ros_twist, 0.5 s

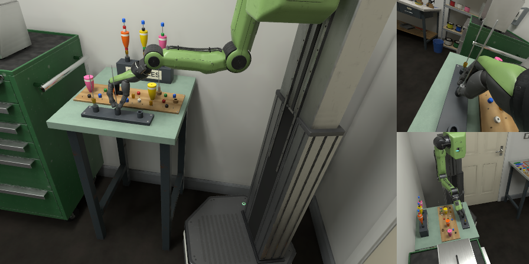R 511 -180 49, 18 23 -96, 91 -40 8, 6, tips 15 36 125, 24 57 126, 6 58 125, -10 40 64. Base. Camera 360 676 548, -14 -80 -59, -99 13 7

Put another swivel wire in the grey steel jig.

twist: {linear: {x: 0.000, y: 0.000, z: -0.007}, angular: {x: 0.00, y: 0.00, z: 0.00}}
gripper: {position: 0.017}
thumb: {thumb_x: -0.002, thumb_y: -0.017, thumb_z: 0.002}
index: {index_x: 0.000, index_y: 0.013, index_z: 0.000}
middle: {middle_x: 0.000, middle_y: 0.013, middle_z: 0.000}
ring: {ring_x: 0.000, ring_y: 0.000, ring_z: 0.000}
cmd_vel: {linear: {x: 0.000, y: 0.000}, angular: {z: 0.000}}
